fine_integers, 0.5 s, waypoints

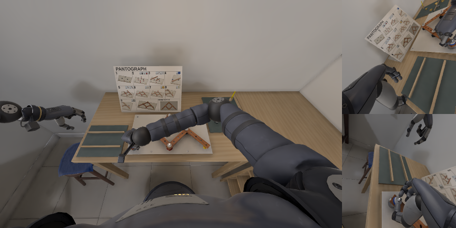R 389 157 48, -1 0 -100, 65 76 0, 11, tips 17 28 107, 18 63 108, 7 45 63, -10 43 56, -22 42 51. L 502 413 151, 0 0 -100, -74 68 0, 41, tips 15 -19 124, 24 -75 125, 6 -75 125, -10 -40 65, -21 -39 59. Base. Head -9 53. Camera 124 -11 640, 60 -9 -80, -15 -99 0
38906,15700,4840,-10914,-29403,14,1107,1738,2816,10686,1805,6303,10785,664,4542,6269,-1032,4281,5569,-2206,4178,5109,50166,41270,15126,12652,-28740,62,4108,1491,-1894,12386,2380,-7514,12528,640,-7490,12519,-954,-4031,6545,-2105,-3882,5942,0,0,0,-1485,9206

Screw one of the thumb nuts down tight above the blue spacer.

38898,15709,4848,-10911,-29403,9,1874,1641,2287,10657,1702,7049,10781,665,4329,7316,-1021,4084,6364,-2110,3968,5575,50170,41267,15128,12652,-28741,60,4142,1503,-1871,12388,2377,-7544,12525,638,-7497,12515,-957,-4033,6518,-2141,-3948,5869,-1,0,-1,-1482,9206
